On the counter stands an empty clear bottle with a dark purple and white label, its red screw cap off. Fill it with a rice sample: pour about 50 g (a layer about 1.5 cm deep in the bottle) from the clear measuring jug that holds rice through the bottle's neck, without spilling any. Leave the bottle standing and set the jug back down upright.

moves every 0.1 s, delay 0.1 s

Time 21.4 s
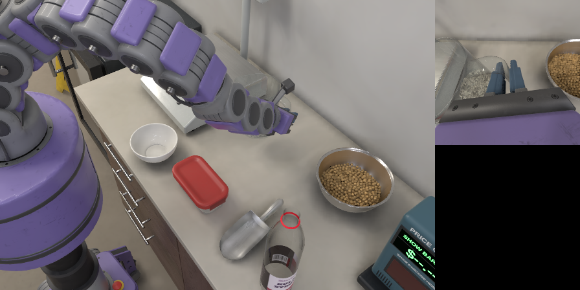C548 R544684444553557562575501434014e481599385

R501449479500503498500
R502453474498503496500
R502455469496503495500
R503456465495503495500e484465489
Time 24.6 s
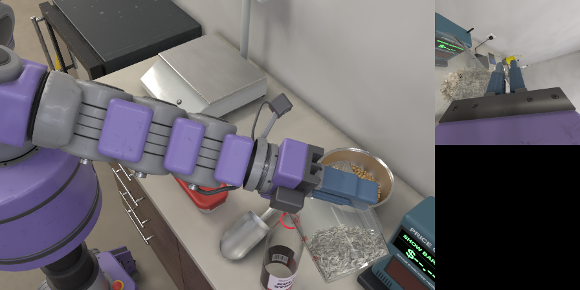C548 R545609324596519481512406469014e429574336

R491514513490499496500e512501501
R494510510494499498500e508506500
R496501504e504503500
R497497500499500499500e503501499
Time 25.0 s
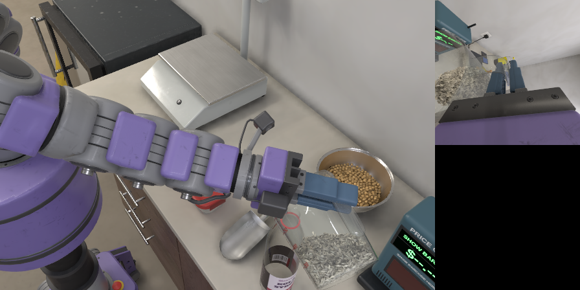C548 R543617329597511479507402483014e432576336

hold
hold
hold
hold
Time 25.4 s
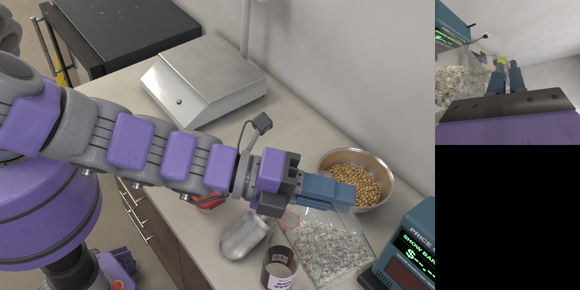C548 R542616329597510479507402484014e432576336

R498497501499500499500
hold
hold
R498498500
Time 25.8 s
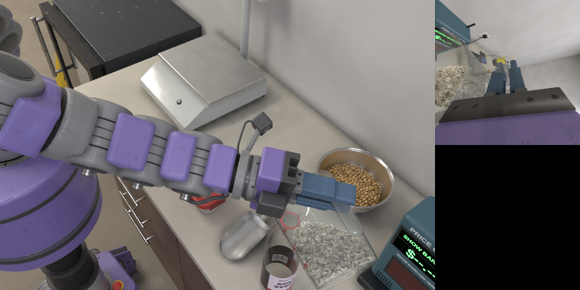C548 R542616329597509479506401485014e432576336

hold
hold
R499497503497500498500
R499498505494500497500
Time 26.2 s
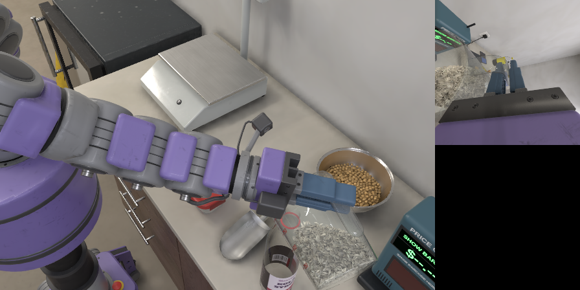C548 R542616329597509479506401485014e432576336

R498499507493500497500
R497498508494500497500
R496497508495500498500
R495497507495500498500
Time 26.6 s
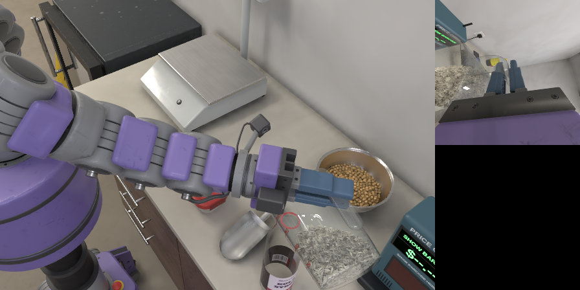C548 R542617331597503478502400494014e434578337

R494497503497500496500
hold
R502498502498500502500
R506497505496500504500
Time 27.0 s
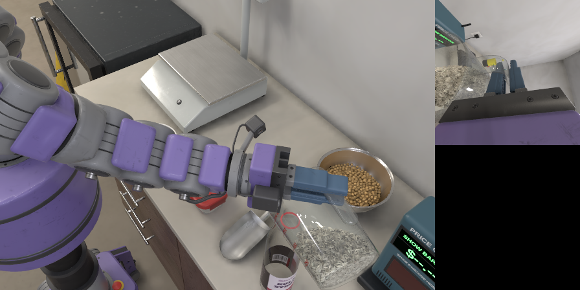C548 R541617332597500478500400498014e435579337

R497496503498500498500
R488496498502500493500
R495497499500500499500
R506497505496500505500
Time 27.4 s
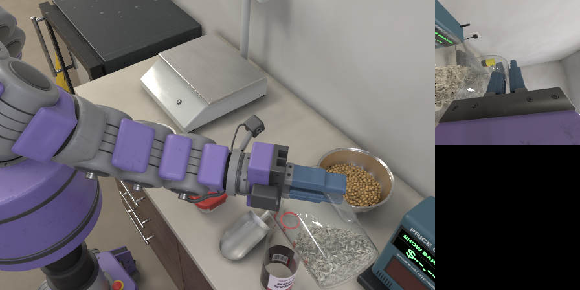C548 R540617333597498477498400498014e434579337

R500496505498500500500
R489496499501500493500
R494497499499500498500
R506498505496500505500
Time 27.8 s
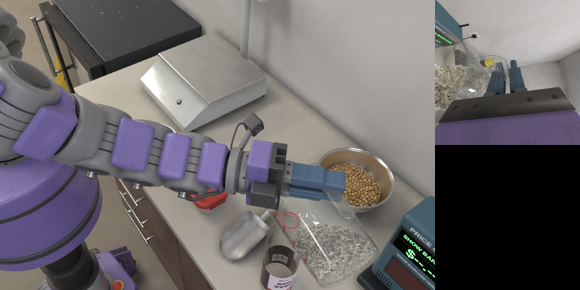C548 R540616333597497477497400500014e435579337

R501497505498500500500
R489496499501500493500
R494497499499500498500
R506498505496500506500
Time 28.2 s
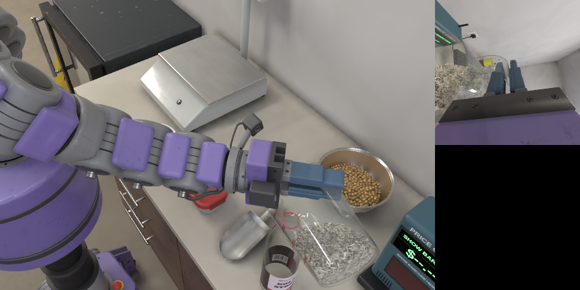C548 R540616334597496477496400502014e435580337

R501497505498500500500
R489495499501500493500
R494497498500500498500
R506497504496500505500
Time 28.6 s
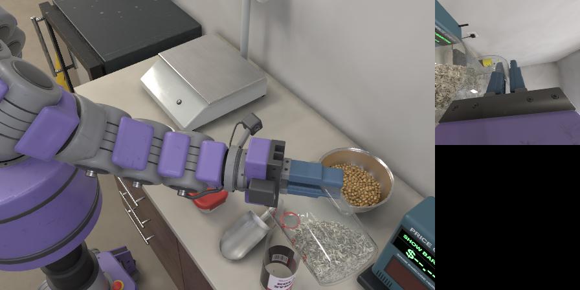C548 R539616334597496477496400503014e435580337

R501497505498500500500
R489496500502499493500
R490497497501499496500
R500497501497500501500
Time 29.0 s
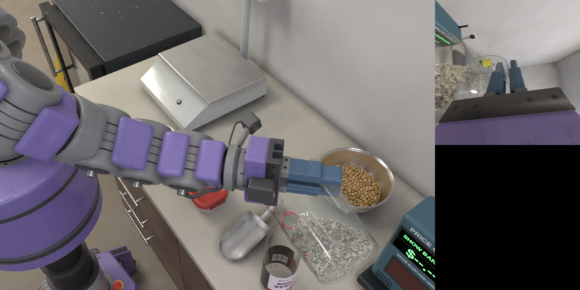C548 R539616335597494478495400503014e435580337

R504496505
hold
hold
hold
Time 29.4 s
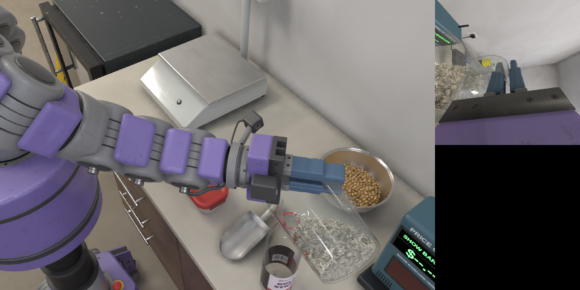C548 R540615336597496478497400506014e436579338

R498498500499500500500
hold
hold
hold
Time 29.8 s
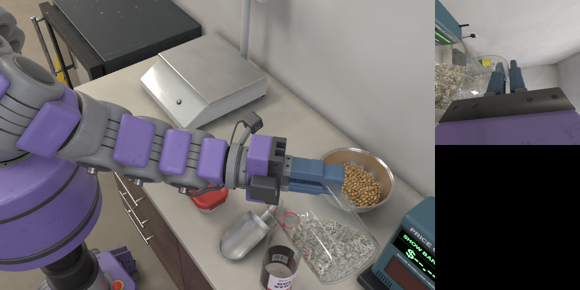C548 R540615336597496478497400506014e435579338

hold
R498497501
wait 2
R496497499500501498500
R494497499500501497500
R500497502499501501500
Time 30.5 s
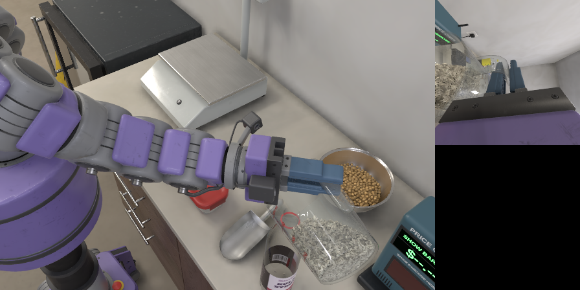C548 R540615336597495477496400506014e435579338

R507498503497501505500
R499497501499500499500
R488498497502500493500
R495498498500500498500
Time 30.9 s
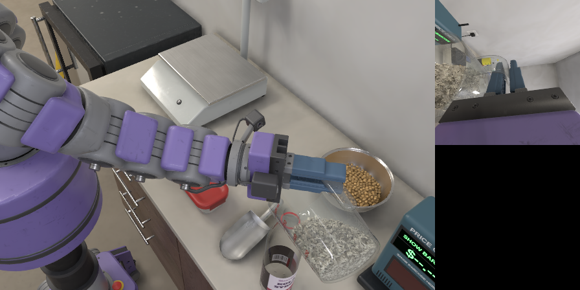C548 R540615336597495477496400506014e436578339

R507497503497500505500
R501496503499500501500
R489496498502500494500
R495498498500500498500
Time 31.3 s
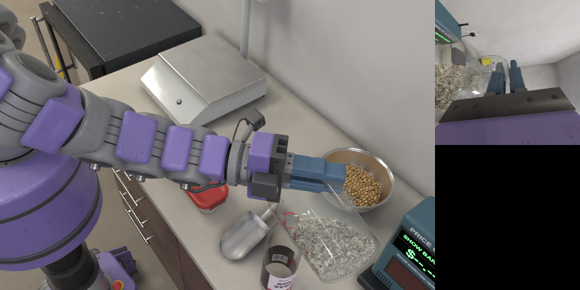C548 R541615336597496476498400507014e436579339

R507498503496500505500
R501497503498500500500
R489497499502500493500
R495498498501500499500
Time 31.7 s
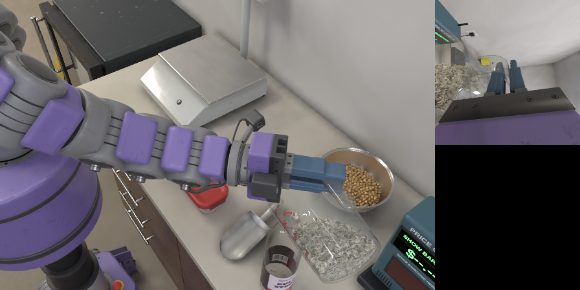C548 R540615336597494476496400507014e436579339

R507498503497500506500
R501496503498500500500
R489497498502500493500
R495498498500500499500
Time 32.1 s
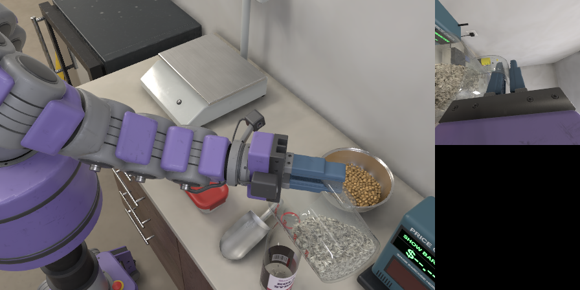C548 R540615336597494476496400507014e436579339

R507498503497500506500
R501497503499500500500
R489497498502500493500
R494498498500500499500
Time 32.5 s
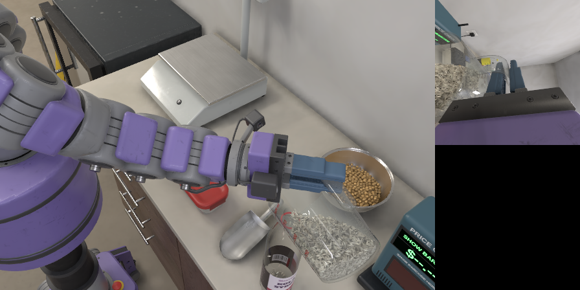C548 R540616336597494476496400506014e436579338

R507497503497500506500
R501496503498500500500
R489497498502500493500
R495499498500500498500
